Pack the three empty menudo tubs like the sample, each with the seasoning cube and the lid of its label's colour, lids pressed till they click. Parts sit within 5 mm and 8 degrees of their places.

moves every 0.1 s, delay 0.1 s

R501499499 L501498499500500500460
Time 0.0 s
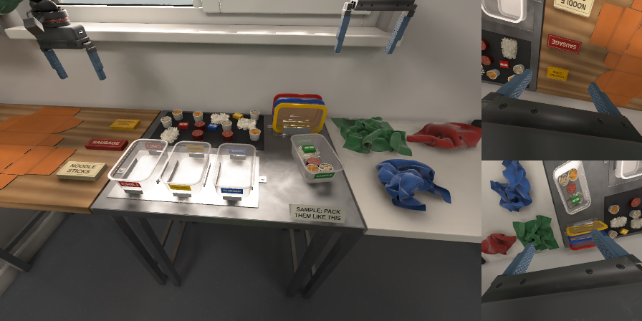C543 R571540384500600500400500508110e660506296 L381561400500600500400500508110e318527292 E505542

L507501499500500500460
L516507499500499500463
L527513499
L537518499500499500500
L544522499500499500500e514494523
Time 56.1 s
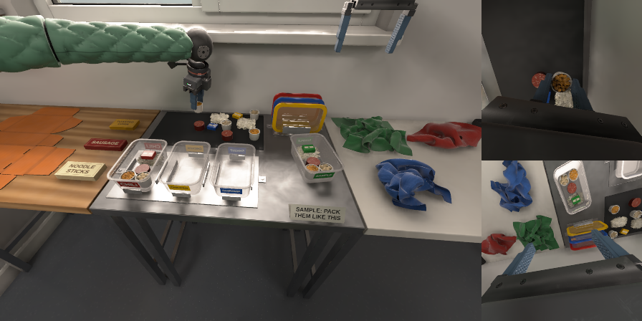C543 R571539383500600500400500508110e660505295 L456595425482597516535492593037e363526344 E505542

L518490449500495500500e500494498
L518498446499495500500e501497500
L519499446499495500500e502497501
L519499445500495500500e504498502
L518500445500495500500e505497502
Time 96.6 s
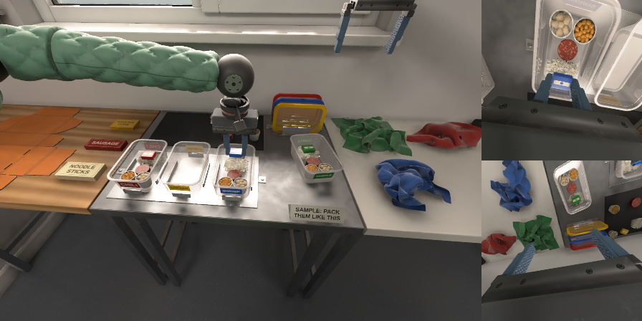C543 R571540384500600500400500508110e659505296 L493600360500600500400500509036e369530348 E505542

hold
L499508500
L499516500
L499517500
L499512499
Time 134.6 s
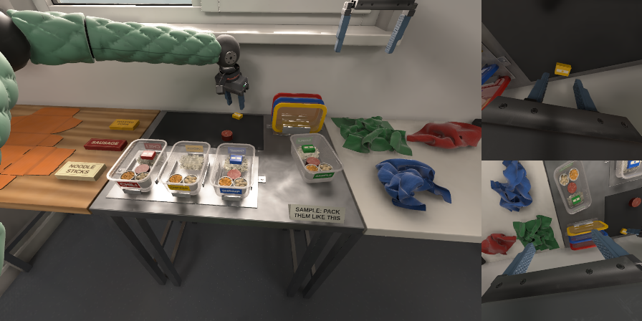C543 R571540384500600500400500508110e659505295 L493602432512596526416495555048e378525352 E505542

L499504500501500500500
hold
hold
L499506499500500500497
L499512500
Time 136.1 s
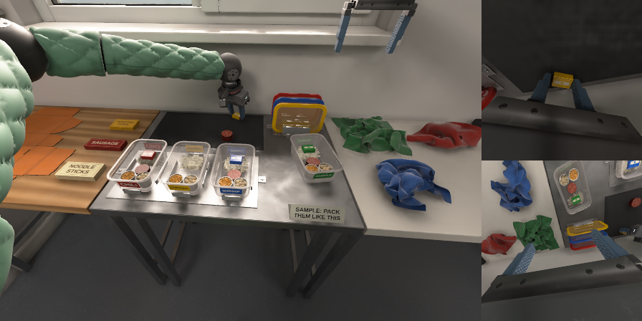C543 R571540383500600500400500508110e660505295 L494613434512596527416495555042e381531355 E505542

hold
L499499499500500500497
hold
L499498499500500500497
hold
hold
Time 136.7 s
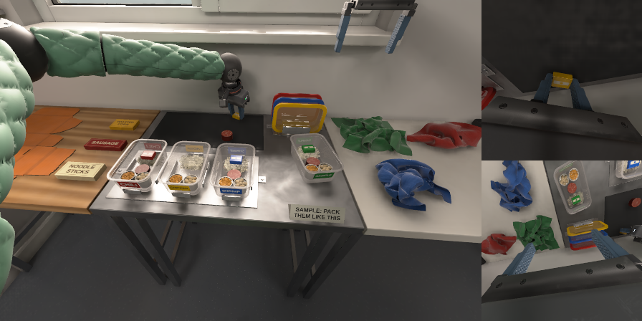C543 R571540383500600500400500508110e659505295 L493613435512596527416495555036e381531355 E505542

L499498499500500500497
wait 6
L498498499
hold
hold
hold
L499492497e503499501
L498484495e501494499
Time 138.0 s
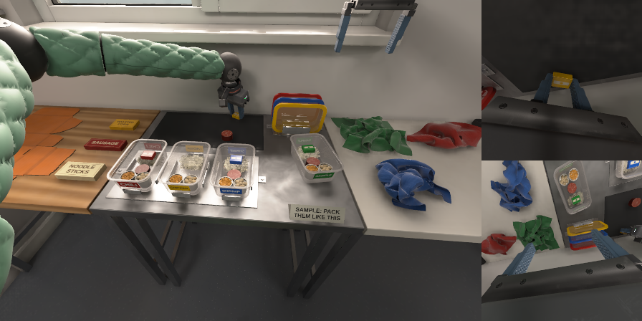C543 R571540383500600500400500508110e660505295 L493613434512596527416495555036e381531355 E505542

L496473492e498492497
L494467488e495490495
L491462481500499499500e489486491
L487461473500496499500
L482473463500493500500
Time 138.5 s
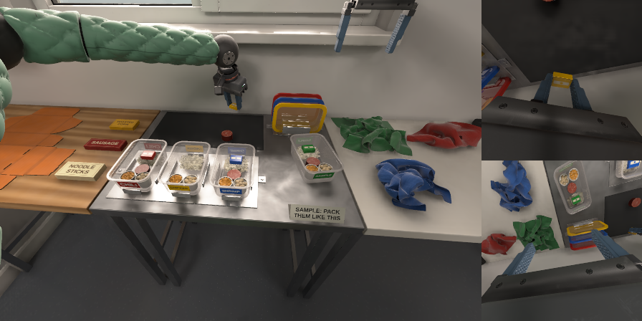C543 R571540383500600500400500508110e659505295 L490597428512595527416495553036e377524351 E505542

L478488455500491500500e477492484
L476497450500490500500e475494482
L476499450500489500500e477496483
L476500450499489500500e476499483
L476499449499489500500e476499482
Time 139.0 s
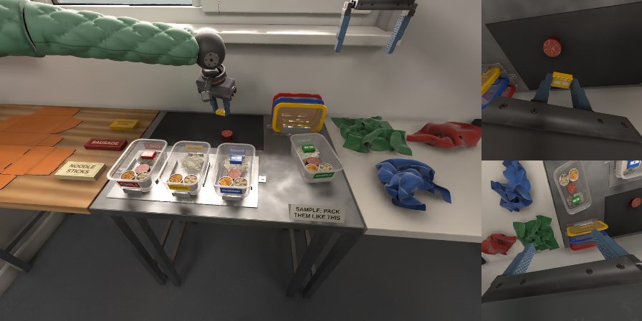C543 R571540384500600500400500508110e660506296 L479593404507595530408495538036e362517340 E505542

L476499448499489500500e478500482
L475499448499489500500e476500480
L476499450500489500500e478501481
L476500449500489500500e479502481
L478502452499490500500e481504483
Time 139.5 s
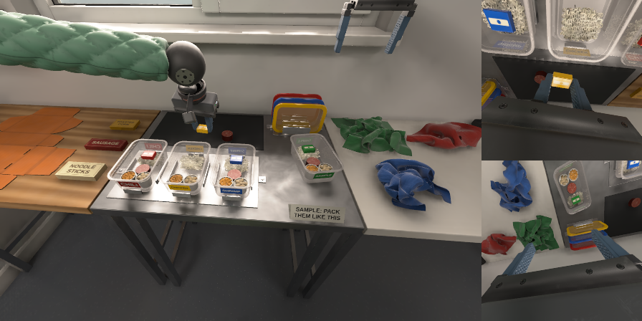C543 R571540384500600500400500508110e660506296 L467593378501595531402495519036e348516328 E505542

L480505457499490500500e485506486
L486512470499493501500e491508494
L493516484e496508501
L498512495
hold
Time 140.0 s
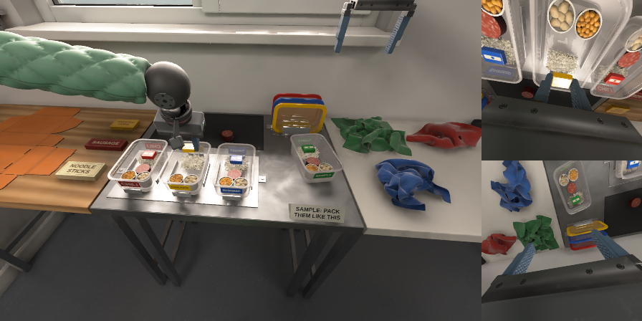C542 R571540384500600500400500508110e660506296 L460598363497595530400495507036e341518322 E505542

hold
hold
hold
hold
hold
L501499499
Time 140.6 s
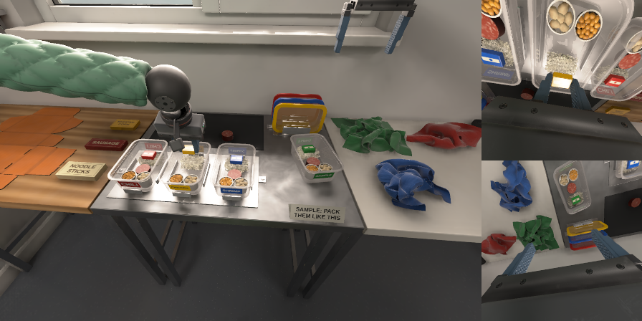C543 R571540384500600500400500508110e660506296 L459599363497596529400495507036e341519322 E505542

L501499499
hold
hold
L500508499
L500516499500499499500
L500516499
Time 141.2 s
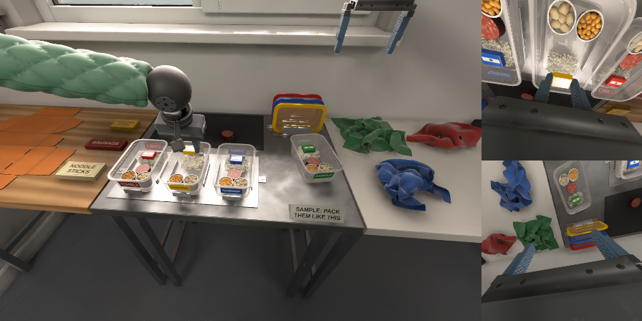C543 R571540384500600500400500508110e660506296 L460600363497596529400495507036e341520323 E505542

L500512499
L500506499
L500501499501500500508
hold
hold
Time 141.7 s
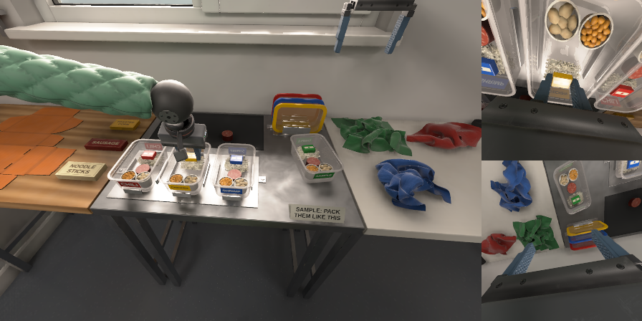C543 R571540384500600500400500508110e660506296 L460606363498595530400496506036e341523324 E505542

hold
hold
hold
L500487495
L502475493e502487497
L507465498498500500500
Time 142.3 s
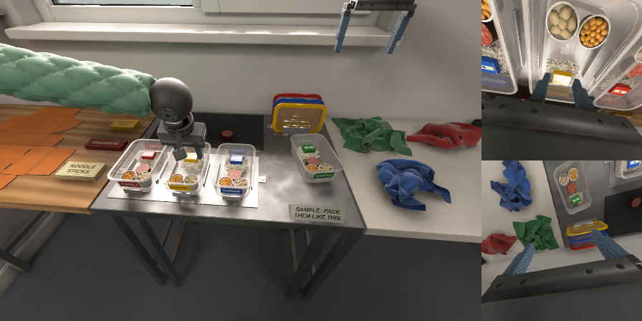C543 R571540384500600500400500508110e660506296 L460603361498595530400496506044e341522323 E505542

L513466508495500500508
L520479525493501500500
L525494539491501499500e533497529
L528502546490500499500e536500533
L528502546491500499500e537503533
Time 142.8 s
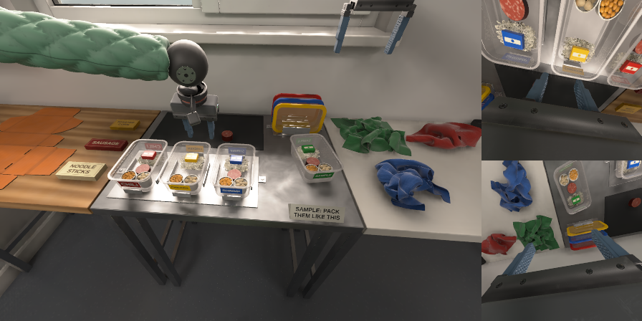C542 R571540384500600500400500508110e660506296 L469593374498598518400497508052e349515329 E505542

L528501545491500499500e538507533
L527503543491500499500e539510532
L523512537492500499500e535514529
L518521529495500499500e530518525
L509526517497500499500e519519518
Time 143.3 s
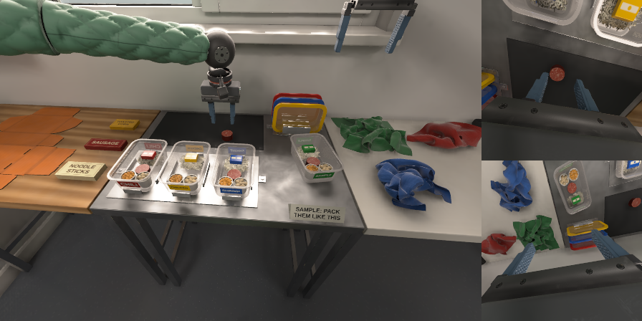C543 R571540384500600500400500508110e659505296 L483597396500600502400500508052e368517344 E505542

L502524506
L498513500
L499504498
hold
hold
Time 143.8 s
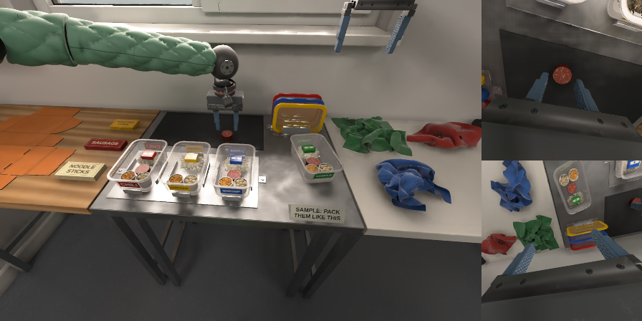C543 R571540383500600500400500508110e660505296 L485605399500600500400500508052e372523348 E505542

L499507498500500500497
L498515497
L498519497
L499517498
L499510498
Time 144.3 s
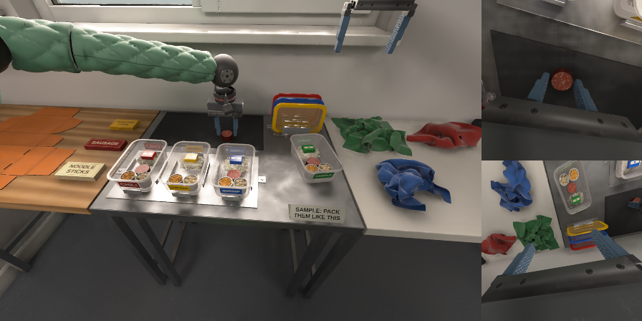C543 R571540384500600500400500508110e660505296 L485612398500600500400500508049e372525349 E505542

L499502499
hold
L499499499500501500497
hold
hold
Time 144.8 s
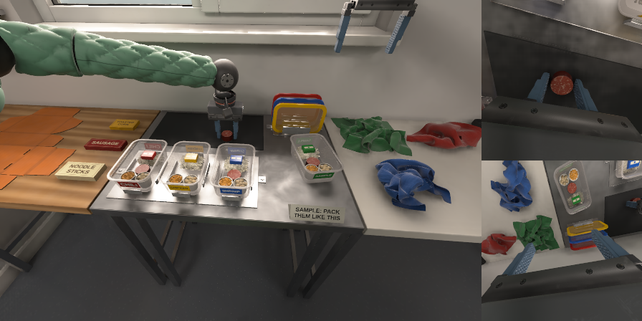C543 R571540384500600500400500508110e660505296 L485614398500600500400500509049e372527349 E505542

hold
L500498499501500500497
hold
L499498499500500500497
hold
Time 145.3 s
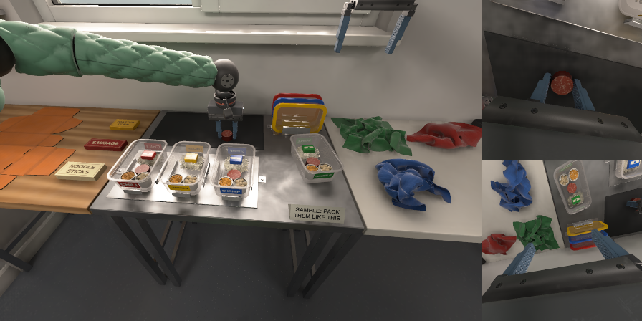C543 R571540384500600500400500508110e660505296 L485614398500600501400500509040e372527349 E505542

L499499499500500500497
hold
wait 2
L499499499500500500497
Le505501503
hold
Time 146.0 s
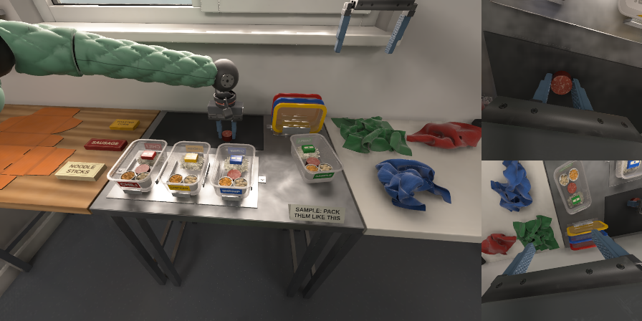C543 R571540384500600500400500508110e660505296 L485614398500600500400500509038e372527349 E505542

hold
hold
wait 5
L499491499
L499482499
L499470499
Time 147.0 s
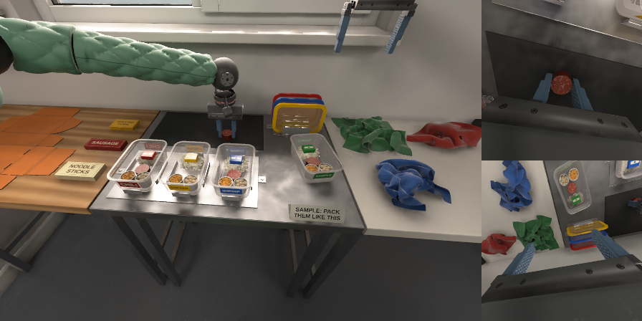C543 R571540384500600500400500508110e660505296 L485612398500600500400500509037e372526349 E505542

L498463497e500487496
L492460487e493484491
L485464474e483486485
L478478460e475493481
L474492453e469500479
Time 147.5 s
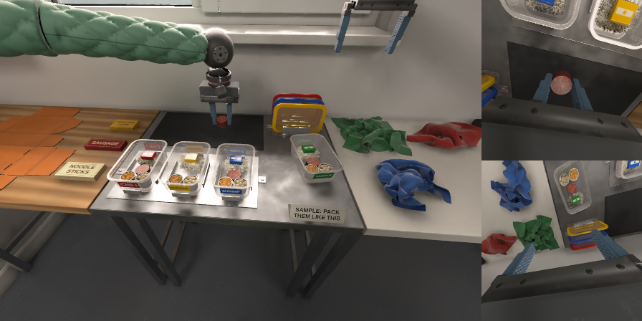C543 R571540384500600500400500508110e659505296 L480594391500600501400500509037e367518343 E505542

L472499450e470504479
L472500450e468505477
L472500449e470506476
L473500450e470507475
L474503452e472509476
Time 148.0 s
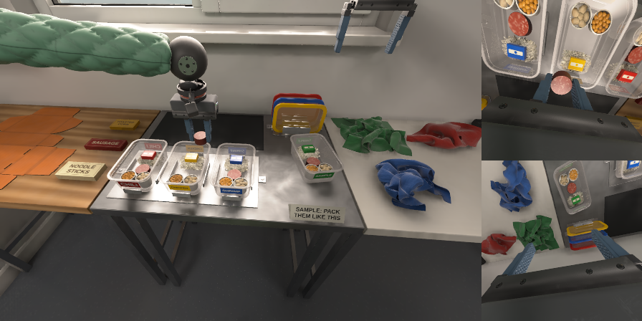C543 R571540384500600500400500508110e660506296 L466594365500600501400500509037e349518330 E505542

L477509456e475512479
L485515472e486512490
L493519488e496510500
L499513497e501507505
L501505498
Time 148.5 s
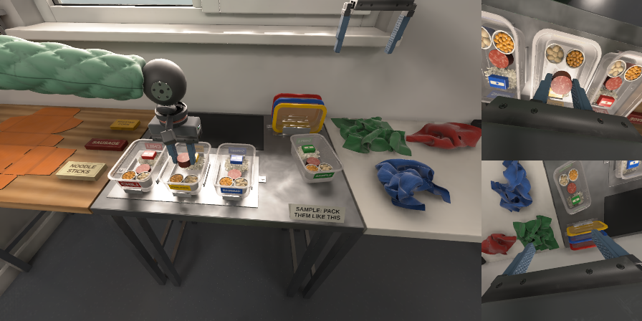C542 R571540384500600500400500508110e660506296 L458601351500600500400500509037e338522321 E505542

hold
hold
hold
hold
hold
L501499500
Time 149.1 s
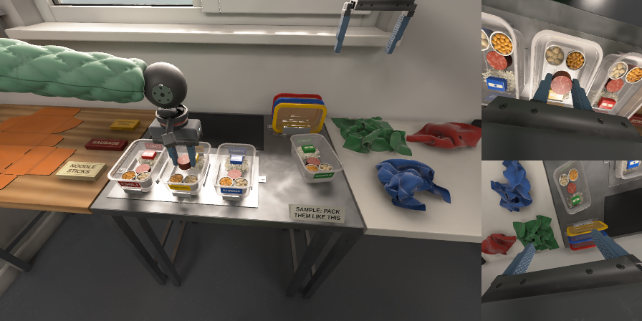C543 R571540384500600500400500508110e660506296 L458601350500600500400500509037e338523321 E505542

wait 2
L500498499
hold
L500503499
L500512499
L500519498
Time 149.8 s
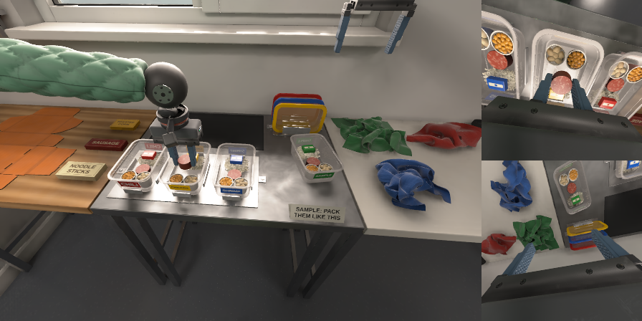C543 R571540384500600500400500508110e660506296 L459602350500600500400500509037e338523321 E505542

L500522498
L500519499
L500513499
L500507499
L500502499
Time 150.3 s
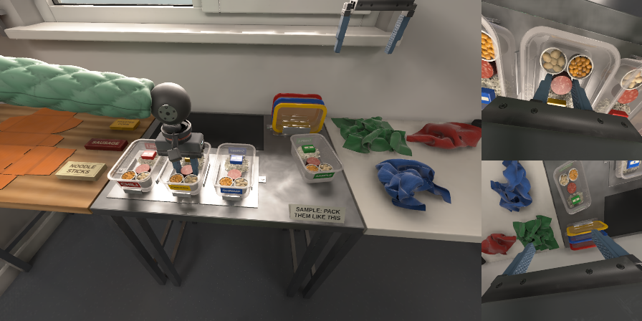C543 R571540384500600500400500508110e660506296 L459612350500600500400500509037e339528324 E505542

L500499499500499500508
Le504498503
L500499500500500500500
hold
L500499499
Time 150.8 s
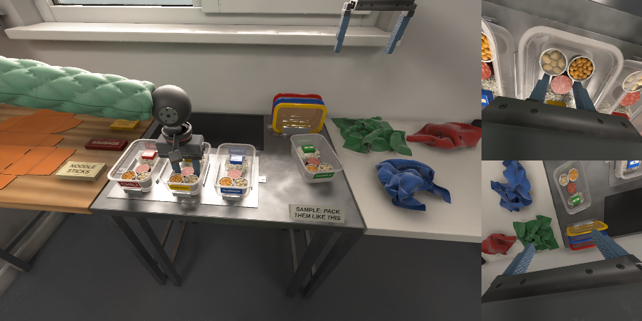C543 R571540384500600500400500508110e660506296 L459613350500600500400500508045e339527324 E505542

hold
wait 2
L500488499
L500476499
L500464499
L500459499e500485494
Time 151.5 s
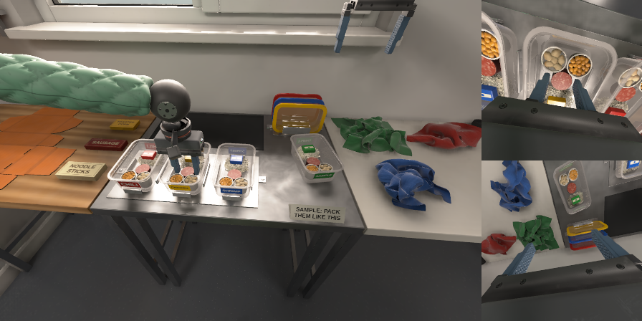C543 R571540384500600500400500508110e660506296 L459608350500600500400500508045e339526323 E505542

L500463499e501485495
L500473499e501489497
L500485499
hold
hold
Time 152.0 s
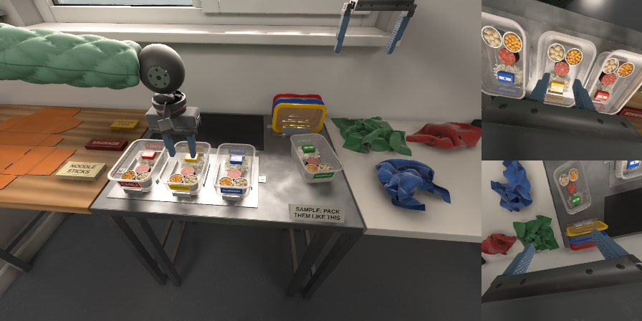C542 R571540384500600500400500508110e660506296 L459593350500600500400500508045e338519319 E505542

hold
hold
R500496498 L500497499
R500493499e497496505 L500493499e502496503
R500489499e497491505 L500489499e502491503
R500485499e498487505 L500485499e502487503
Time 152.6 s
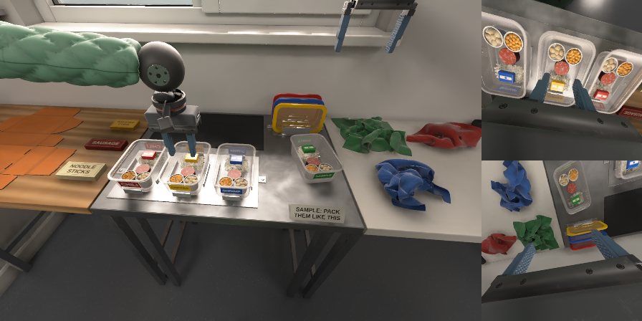C543 R571539384500600500400500508110e660505296 L459592350500600500400500508045e338519319 E505542

R500482498e498485505 L500482499e502485503
R500477499e497482505 L500478499e502482503
R500474499e497481506 L500475499e502481502
R500474499e497481506 L500474499e502480502
R500477498e497481505 L500477499e502481503
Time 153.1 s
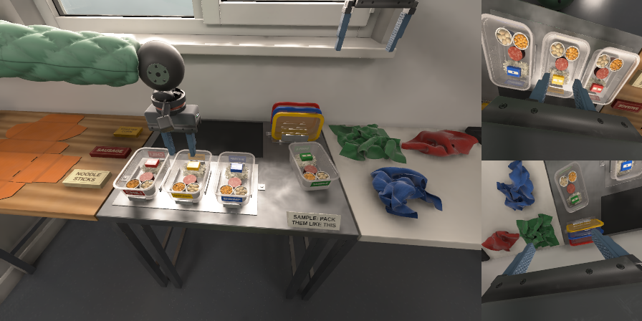C543 R571538384500600500400500508110e660505296 L459592350500600500400500508045e338519319 E505542

R500479499e497481505 L500479499e502482503
R500481499e497483506 L500480499e502483504
R499480499e497483506 L500480499e502482504
R500478499e497481505 L500478499e502481503
R500478498e497481505 L500478499e502482503
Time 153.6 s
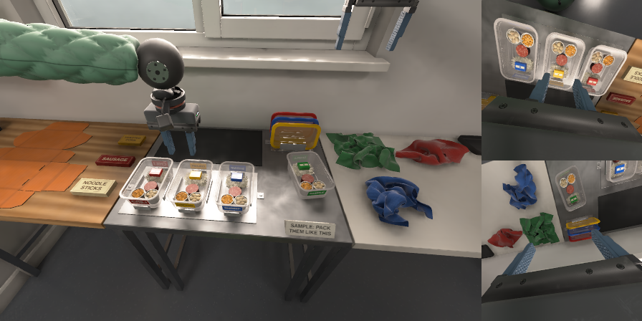C543 R571538384500600500400500508110e660505296 L459591350500600500400500508045e338519319 E505542

R500479498e497482505 L500479499e502483504
R500479499e497482506 L500480499e502482504
R500478499e497482506 L500479498e502481503
R500478499e497482506 L500478499e502481503
R500479498e497482506 L500478499e502482504
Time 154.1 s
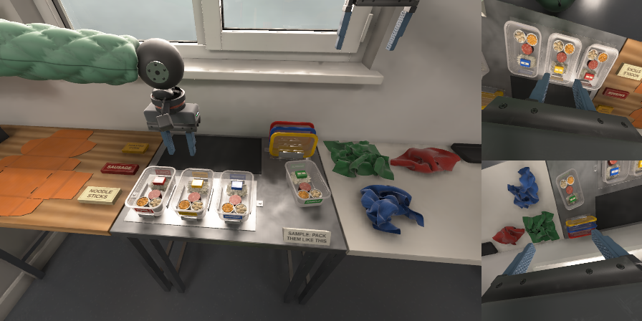C543 R571538384500600500400500508110e660505296 L459591350500600500400500508045e338518318 E505542

R500479498e497481506 L500479499e502482504
R500478499e497480505 L500479499e502480504
R499478499e497481506 L500478498e502481503
R499477499e497481506 L500477499e502481503
R500478498e497481506 L500478499e502481504
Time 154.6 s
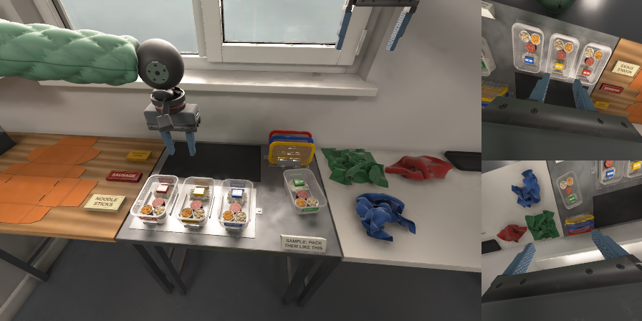C543 R571538384500600500400500508110e660505296 L459591350500600500400500508045e338519318 E505542

R500478498e497480505 L500478499e502480504
R500478499e497480506 L500478498e502480504
R500476499e497480506 L500476498e502480503
R500478498e497481506 L500478499e502481504
R500479498e497481506 L500479499e503481504
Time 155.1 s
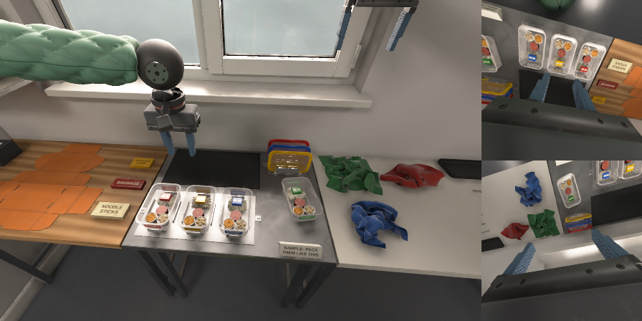C543 R571538384500600500400500508110e660505296 L459591350500600500400500508045e338519318 E505542

R500477499e497480506 L500477499e503480504
R500475499e496479506 L500476499e503479503
R500477498e497481506 L500478499e502481504
R500479498e497481506 L500478498e502481504
R500477499e497479506 L500477499e503479504
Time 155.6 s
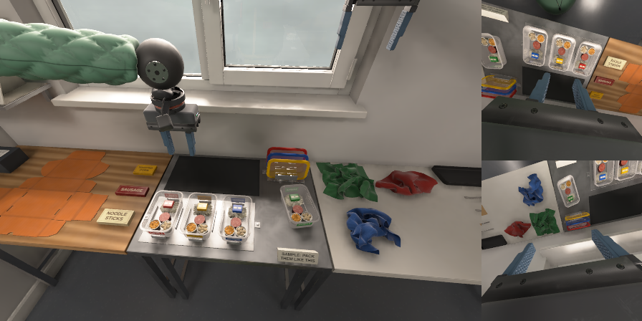C543 R571538384500600500400500508110e660505295 L459591350500600500400500508045e338519318 E505542

R500476499e496479506 L500477499e503479504
R500478498e496481506 L500478498e503482504
R499481498e497482506 L500480498e503483504
R499484498e498483506 L500484499e503483505
R500488499e498488506 L500489499e503488505
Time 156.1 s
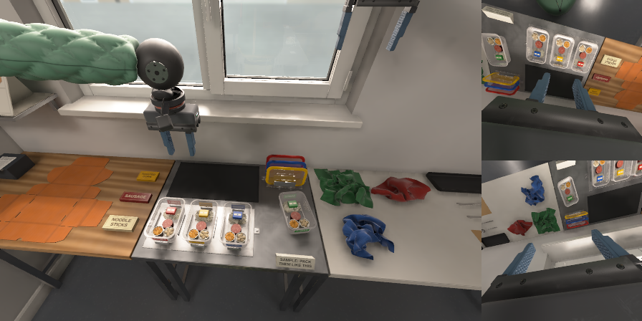C543 R571538383500600500400500508110e660505295 L459591350500600500400500508045e338519318 E505542

R500492499e497494506 L500493499e503494505
hold
hold
R500498498
hold
hold
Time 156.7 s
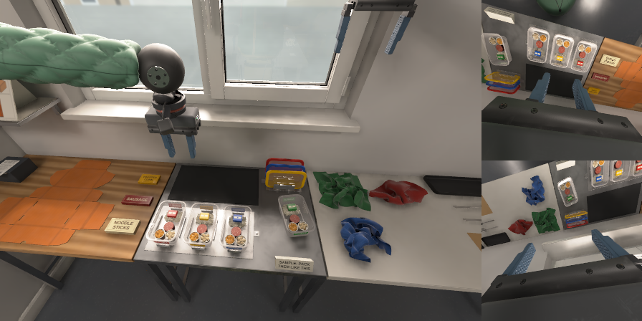C543 R571540383500600500400500508110e660506295 L459593350500600500400500508045e338519318 E505542

E503503
E517518
E535537
E545547
E536538
hold
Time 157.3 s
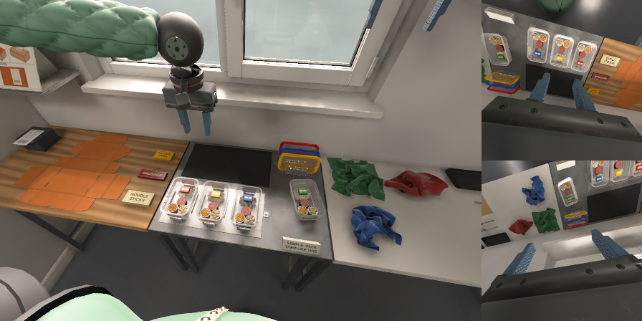C549 R587537375500600500402500519110e666503278 L472591354500600500402500519045e348517336 E511549

hold
hold
hold
hold
hold
L507506504502505496477
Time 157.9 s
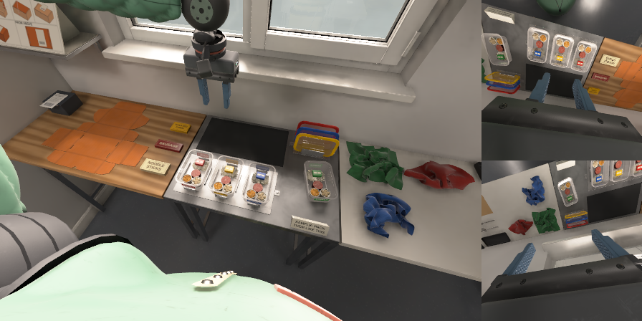C553 R598535369500600500403500526110e669501267 L481589356500600500403500526045e357515347 E515553

L514515509505509493500
L518521512506512491500
L520522513506514489500
L520523514507514489500e502520508
L520524514507514489500e502519508
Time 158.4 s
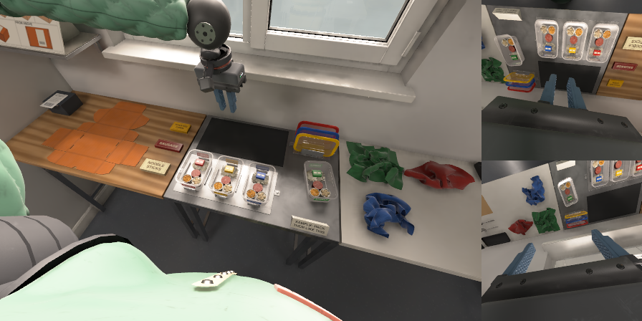C553 R598535369500600500403500526110e669501267 L489598362515599507411511544022e357522349 E515553

L521522513507514489500
L521522513507514488500
L521523512507514488500
L521523512507514489500
L521522513507514489500
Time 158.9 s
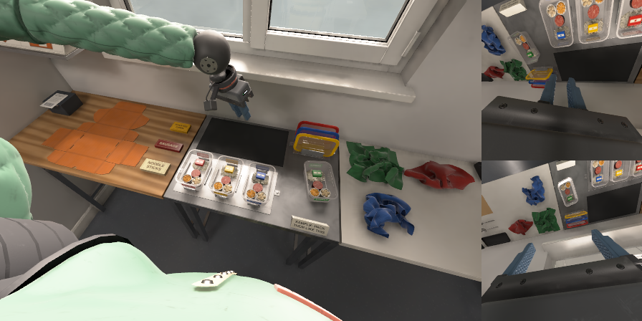C553 R598535369500600500403500526110e669501267 L501611369537592512429520567022e357533352 E515553

L521522513507514489500e505521508
L520522512507514489500e507520508
L520522512507514489500e507522508
L520522511507514489500e510523509
L521522512507514488500e512521510
